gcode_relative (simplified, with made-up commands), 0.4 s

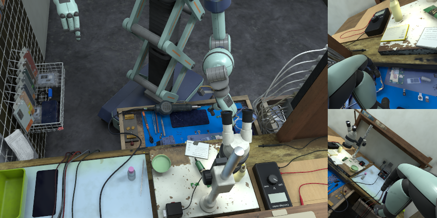R 524 -10 374, 17 25 -95, 54 79 31, 21, tips 14 22 124, 15 73 125, 6 43 74, -10 40 66. L 318 500 72, 2 -14 -99, -9 -99 13, 33, tips 15 -14 109, 15 -80 111, 6 -44 75, -10 -40 66. Camera 1011 662 1103, -48 -29 -83, -59 80 6

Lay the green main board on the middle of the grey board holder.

T1 G91 G1 X0.0 Y0.0 Z0.0 A0.0 B0.0 C0.0 S21.1
T2 G91 G1 X9.5 Y-0.6 Z-0.6 A4.3 B-5.9 C21.5 S33.1
